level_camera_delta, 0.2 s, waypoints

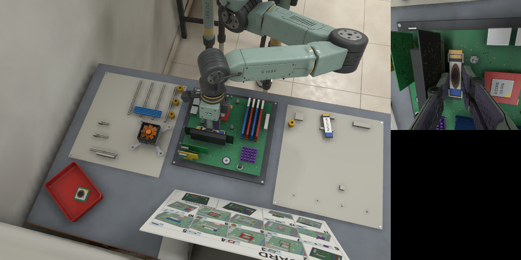R -11 856 407, -5 98 -19, 24 19 95, 21. Base. Camera 1681, -6 90 43, 100 7 0

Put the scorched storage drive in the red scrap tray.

R499502500 B500500500
